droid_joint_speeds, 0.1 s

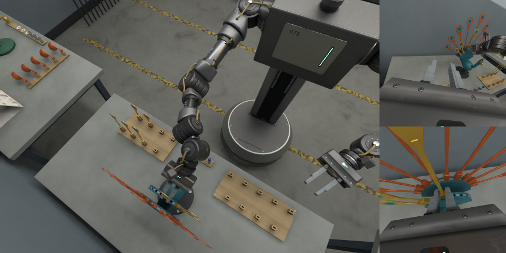R joints 65 14 -43 62 -29 -64 -118, 841 -209 246, 79 -14 -59, -7 -99 14, 13. L joints 97 58 -112 130 5 -43 -89, 596 192 346, 86 -46 -20, -47 -88 0, 30. Torso joints 693. Base. Camera 877 -59 1031, -36 -24 -90, -49 87 -4

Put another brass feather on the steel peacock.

[0.01, 0.00, -0.04, -0.03, 0.04, 0.04, -0.01, 0.74, 0.00, 0.00, 0.00, 0.00, 0.00, 0.00, 0.00, 0.72, 0.000, 0.000, 0.000, 0.00]
